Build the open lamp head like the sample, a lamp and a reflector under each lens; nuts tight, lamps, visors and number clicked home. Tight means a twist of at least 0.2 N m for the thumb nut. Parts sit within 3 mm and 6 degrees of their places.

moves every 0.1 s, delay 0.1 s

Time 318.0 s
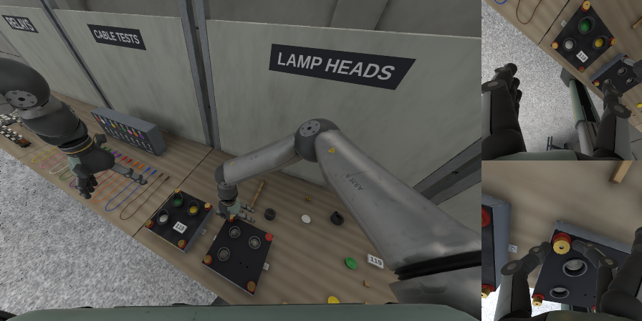C547 R489685330500600500600500506032t500474645i523602629m500524647r477603629e545564319 L406608321500600500598500519126t500576645i523426647m500426647r477426647e367524259

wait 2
R501499499500500500500
hold
Rt500503500m500498500
R501499499501502500500t500506500m500495500
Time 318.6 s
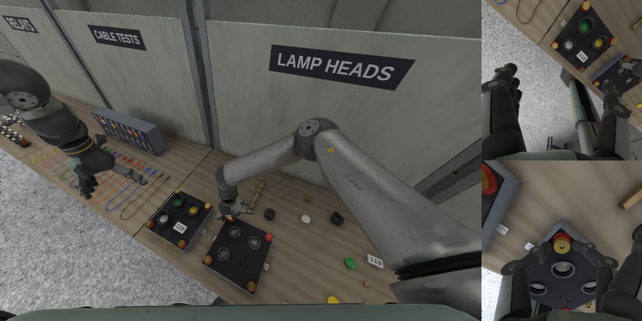C547 R489685330500600500594501534032t500474645i523602629m500524647r477603629e544563319 L406608321500600500598500519126t500576645i523426647m500426647r477426647e367524259

R501499499501504500500m500495500
R501500499500506500500t500506500m500495500
R501500499500509500500t500503500m500498500
R501499499500516500500t500505498i500499501m500492497r500498502
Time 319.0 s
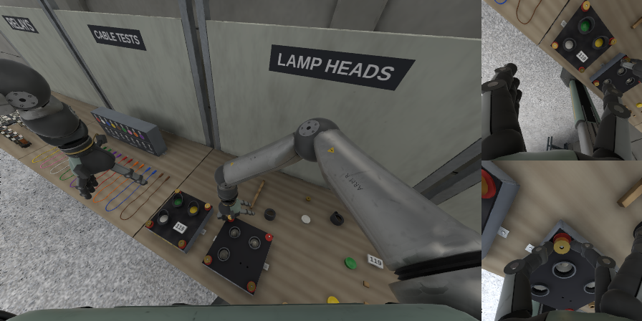C547 R489685331500600500596500527023t500479645i523602629m500520647r477603629e545564319 L406608321500600500598500519126t500576645i523426647m500426647r477426647e367524259

R501499499500526500500t500509496i500496503m500485494r500494505
R501499499500538500500t500513495i500494505m500480492
R501499499500547500500i500494505r500494505
R501499499500551500500i500494505m500480492r500494505
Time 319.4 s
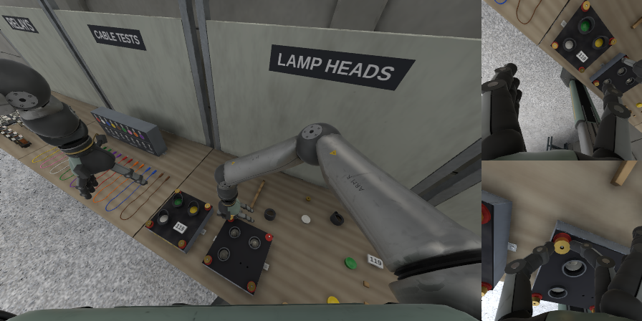C547 R489685330500600500600500491020t500481645i523599631m500518646r477599632e547568319 L406608321500600500598500519126t500576645i523426647m500426647r477426647e367524259

R500498499501552500500i500494505r500494505
R500498499501551500500i500493504r500493505
R500499499500552500500i500493504r500493504
R500499499500553500500i500493504r500495503
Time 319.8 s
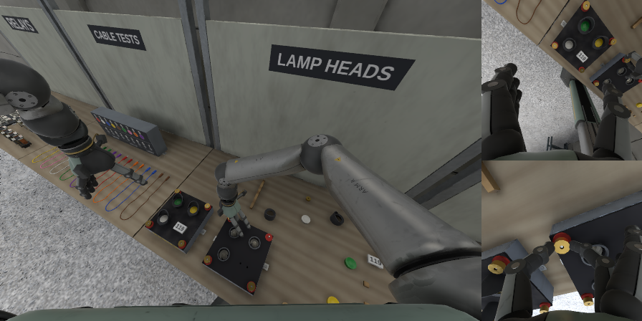C547 R489685331500600500565500424020t500481645i523592637m500518646r477592638e551576318 L405608321500600500598500519126t500576645i523426647m500426647r477426647e367524259

R500498499501551500500i500494504r500495503
R500498499501551500500i500494503r500494503
R500498499500553501500i500494503
R500498499500552501500i500494503r500496502e501505499
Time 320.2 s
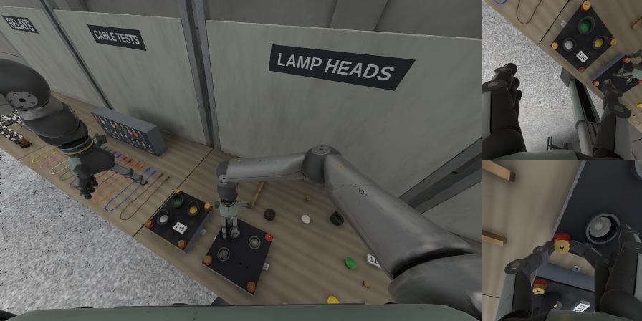C547 R489685331500600500492500400020t500481645i523584642m500518646r477585642e554583316 L405608321500600500598500519126t500576645i523426647m500426647r477426647e367524259

R500498498500552500500r500496502e498501500
R500498498500552500500e497497501
R500498499500552500500
R500498499500552500500e499502499
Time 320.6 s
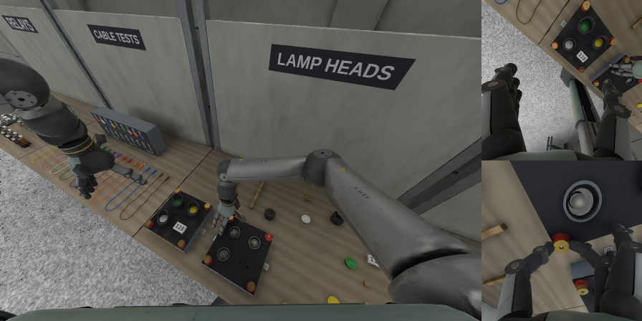C547 R489685330500600500418500442020t500480645i523579645m500518646r477579645e555585316 L405607321500600500598500519126t500576645i523426647m500426647r477426647e367524259

R500498499500553500500e498499500
R500498499500553500500t500513495i500499501m500482493r500499500e497497501
R500498498500552500500e499499500
R500498498501553500500e498499500
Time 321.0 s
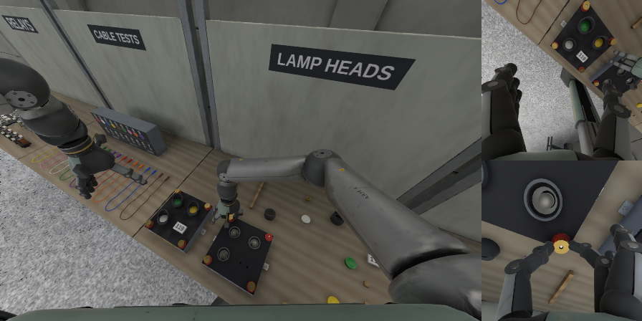C547 R489685331500600500400500508020t500480645i523578645m500517646r477579645e555585316 L405607321500600500598500519126t500576645i523426647m500426647r477426647e367524259

R500498499500553500500e498499500
R500498499500552501500e499501500
R500498499500552501500
R500498499500552500500
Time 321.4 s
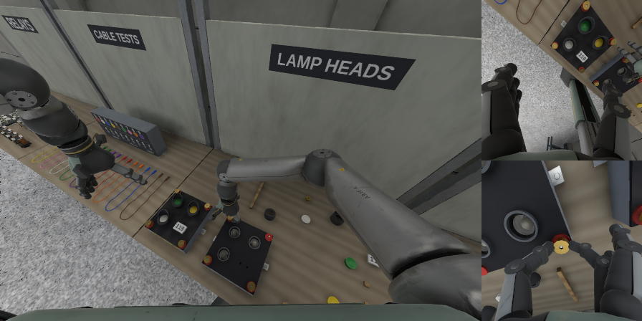C547 R489685331500600500443500582020t500480645i523578646m500517646r477578645e555586316 L405608321500600500598500519126t500576645i523426647m500426647r477426647e367524259

R501499499500549499500
R503499500501531500500
R504499499501511500500
R505499499
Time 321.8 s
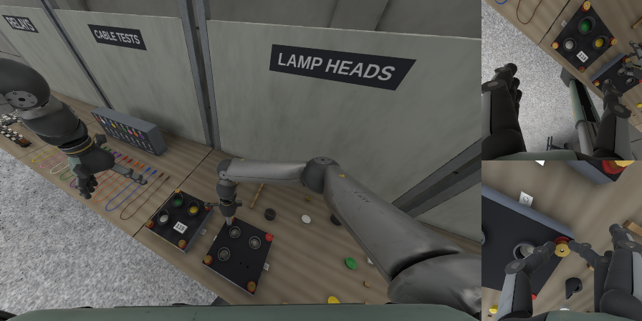C547 R489685330499600500495500600017t500482644i523578646m500517646r477578645e557590314 L406608321500600500598500519126t500576645i523426647m500426647r477426647e368524259

hold
Rt500509497m500487495
R505499499500498499500t500503499m500495498
R505499499500496499500t500499500m500501500
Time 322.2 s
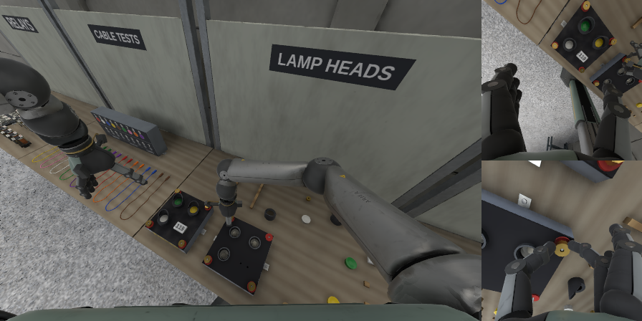C547 R488685330499600500496500600018t500482644i523578646m500517646r477578645e556590314 L406608321500600500598500519126t500576645i523426647m500426647r477426647e368524259

R505499499500491499500
R504499499500484500500t500499500
R503500499500469500500m500500499e497489504
R503500500500455500500t500498500m500502500
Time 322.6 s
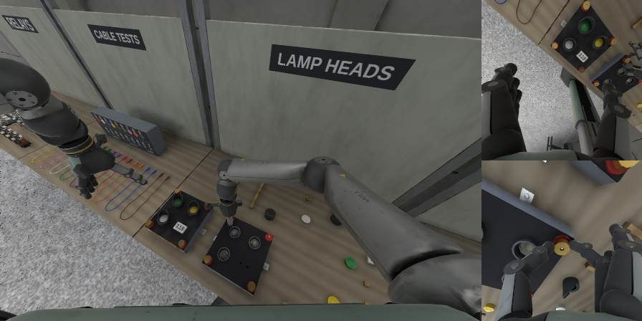C547 R489685330499600500483500599022t500479645i523578646m500519647r477578645e556590314 L406608321500600500598500519126t500576645i523426647m500426647r477426647e367524259

R502499499500448500500t500495500i500508496m500505500r500508496
R501499499500452500500t500495500i500514492m500505500r500516491
R501499499500469500500t500496500i500514492m500503500r500517490
Rt500499500i500513491r500515490
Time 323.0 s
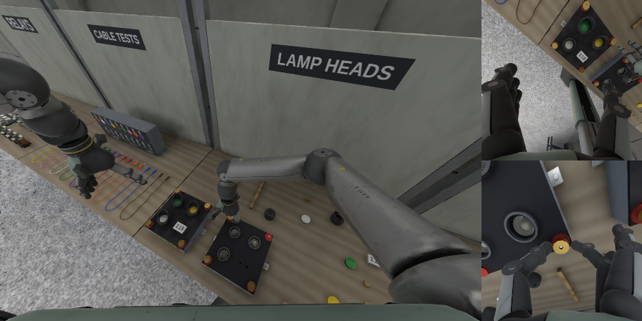C547 R489685331499600500420499560031t500475645i523586641m500524646r477588640e555583316 L405607321500600500598500519126t500576645i523426647m500426647r477426647e367524259

Ri500513491r500510492
Ri500510492r500507494
Rt500502500i500507494m500499500r500505496
Rt500505500m500495500r500503498
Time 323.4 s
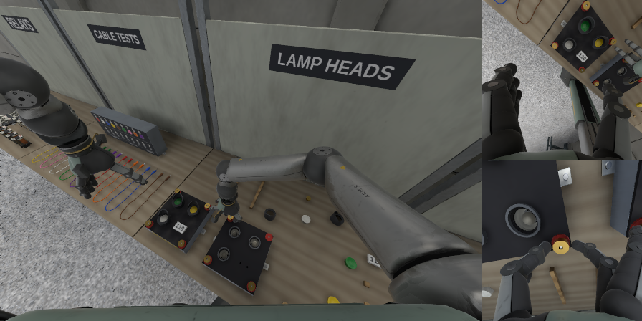C547 R489685330499600500418499557032t500474645i523600631m500524646r477601631e555583316 L405607321500600500598500519126t500576645i523426647m500426647r477426647e367524259

Rt500505500
R501499499500501500500t500505500m500495500
Rt500502500m500495500
R501499499500501500500t500510496i500498502m500485494r500498501
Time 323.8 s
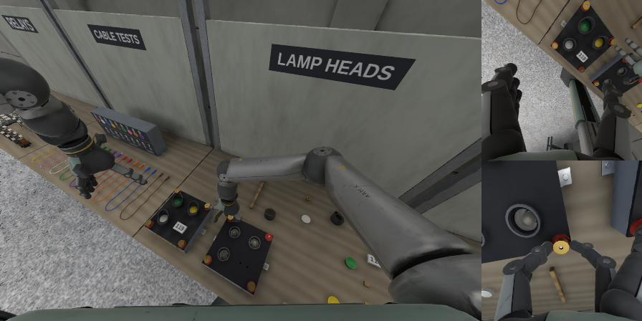C547 R489685330500600500418500558024t500478645i523602629m500520646r477603629e555583316 L405607321500600500598500519126t500576645i523426647m500426647r477426647e367524259

R501499499500503500500t500524489i500496504m500467482r500496503
R501499499500509500500t500533482i500494505m500456470r500494505
R501499499500515500500t500530484i500494505m500459473r500494505e499502499
R501499499501517500500t500530484i500494505m500458473r500494505
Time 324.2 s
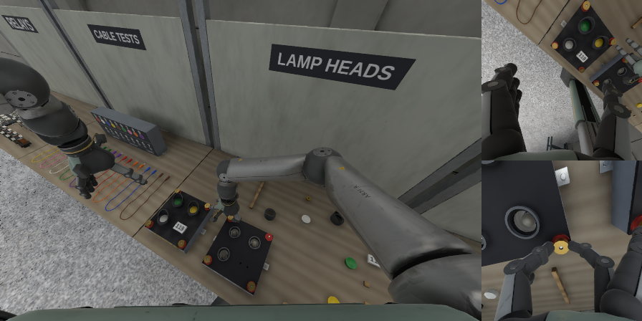C547 R489685330500600500422500563019t500480644i523599632m500516645r477599632e555584316 L405607321500600500598500519126t500576645i523426647m500426647r477426647e367524259

R500498499501518500500t500530485i500494505m500459474r500494505
R500498499500519500500i500493505r500493505
R500498499500519500500
R501498499500519500500
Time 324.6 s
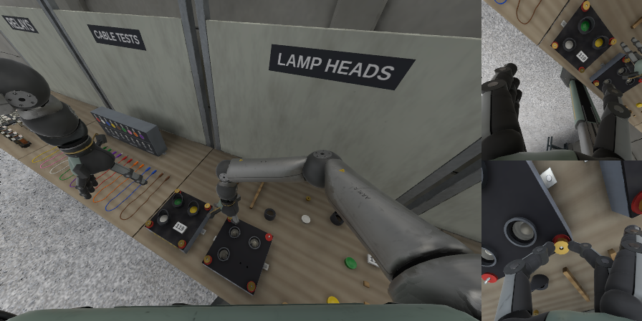C547 R489685330500600500442500581018t500481644i523592638m500517645r477592638e555586316 L405608321500600500598500519126t500576645i523426647m500426647r477426647e367524259

R501498499500517500500t500529485i500495503r500495503
R501498499500511500500
Ri500495503r500496502
hold
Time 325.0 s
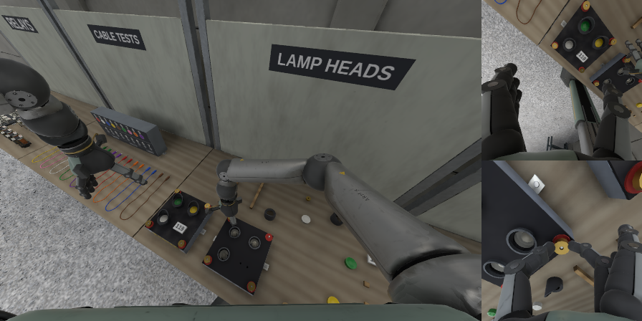C547 R489685330500600500461500592018t500481644i523587641m500517645r477586641e556588315 L405608321500600500598500519126t500576645i523426647m500426647r477426647e367524259

Ri500497501r500497501
R502499500500501500500r500496502
R502499500500505500500i500498501r500496502
R503498500500509500500i500496502m500460475r500496502
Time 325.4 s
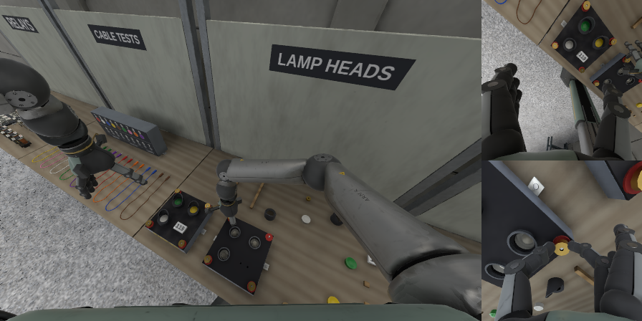C547 R489685330500600500462500593017t500481644i523582643m500516645r477582643e556588315 L406608321500600500598500519126t500576645i523426647m500426647r477426647e368524259

R503498500500507500500t500528486
Rm500461476r500498501
Rt500527487m500462477
R504499500t500526487i500499500r500499500
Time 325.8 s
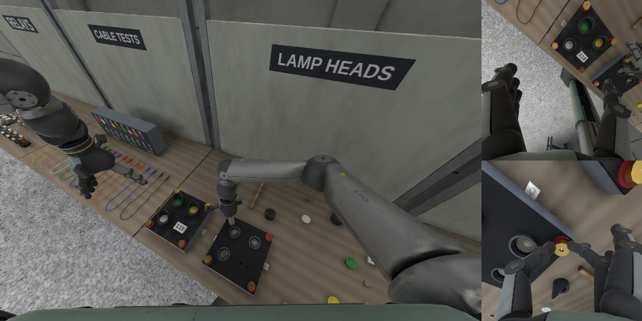C547 R489685330499600500471500596017t500481644i523578645m500516645r477578645e556589315 L406608321500600500598500519126t500576645i523426647m500426647r477426647e368524260

Rt500520491m500470484
Rt500507498m500489496
Rt500499500i500501500m500500501r500501500
Rm500501500
Rt500500499
Rt500500499m500500499
Rt500498499m500502499
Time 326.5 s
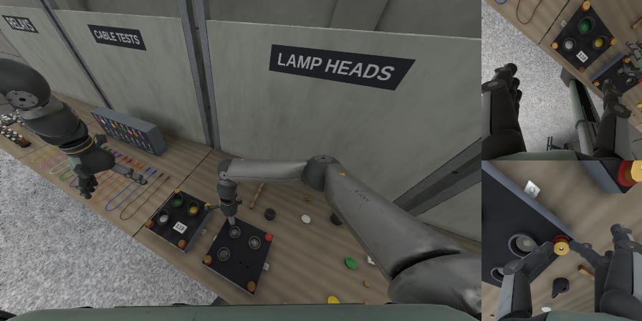C547 R489685331499600500471500596022t500478644i523579645m500518646r477579645e556589315 L406608321500600500598500519126t500576645i523426647m500426647r477426647e367524259

hold
R502499499500499500500t500499500
R501499498500495500500
R501499498500490500500e497494502
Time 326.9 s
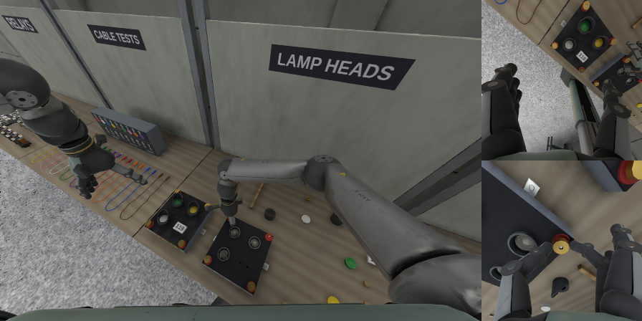C547 R489685331500600500468500595026t500477644i523579645m500520645r477579645e556588315 L405608321500600500598500519126t500576645i523426647m500426647r477426647e367524259

R500499498500484500500i500504498m500501500r500504498
R501499499501482500500i500508496m500501501r500508496
R501499498500489500500t500499501i500513492m500502501r500513492
R501499499500496500500i500513492m500502501r500516489
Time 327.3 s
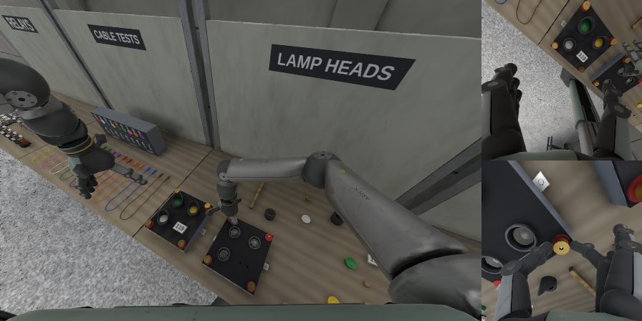C547 R489685330500600500449500586027t500476644i523586641m500521646r477586642e555586316 L405608321500600500598500519126t500576645i523426647m500426647r477426647e367524259

R501499499t500499501i500512492r500515490
Ri500511492r500511492
Rt500501500i500508493m500499500r500507494
Rt500504500m500496500
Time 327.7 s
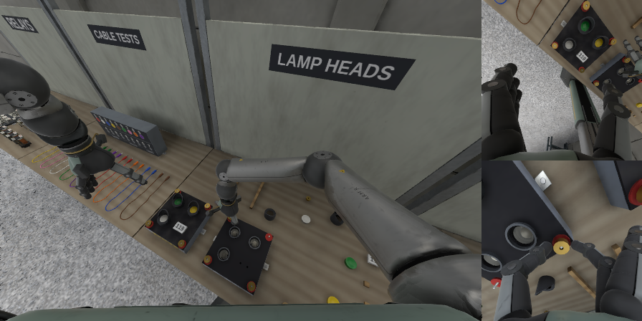C547 R489685330500600500448500585029t500475645i523599633m500522646r477600631e555586316 L405607321500600500598500519126t500576645i523426647m500426647r477426647e367524259

R502499499500501500500t500505500
Rm500496500
R501499499500501501500t500504500m500496500
Rt500507498i500503498m500489496r500499501
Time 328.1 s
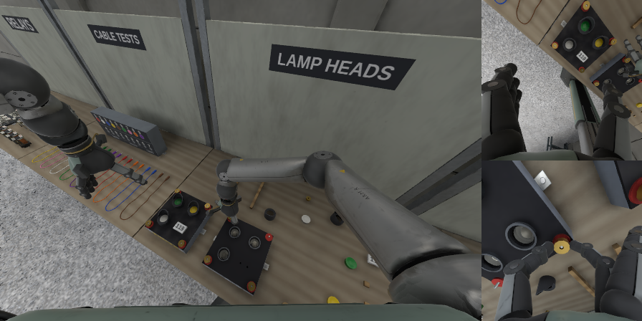C547 R489685330500600500449500586023t500479645i523599632m500519647r477602629e555586316 L405608321500600500598500519126t500576645i523426647m500426647r477426647e367524259

R501500499500503500500t500522490i500500499m500468483r500497503
R501500499500507500500t500534481i500497503m500453467r500495504
R501499498500510500500t500533480i500494505m500454467r500494505
R501499499500507500500t500533481i500494505m500454468r500494505
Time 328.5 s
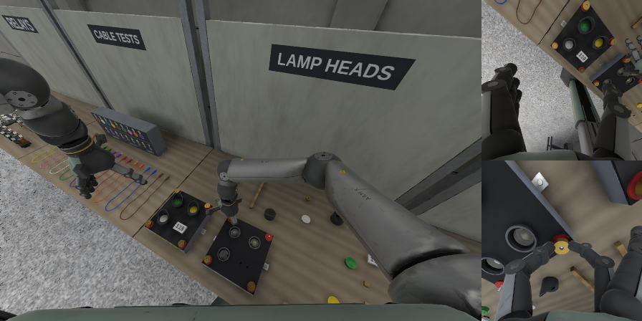C547 R489685330500600500455500589018t500481644i523598633m500517645r477599632e556587315 L405608321500600500598500519126t500576645i523426647m500426647r477426647e367524259

Ri500494505r500494505
R501498499t500533481i500493505m500452466r500493505
Ri500494504r500493504
R501498499500501500500i500497502r500493504
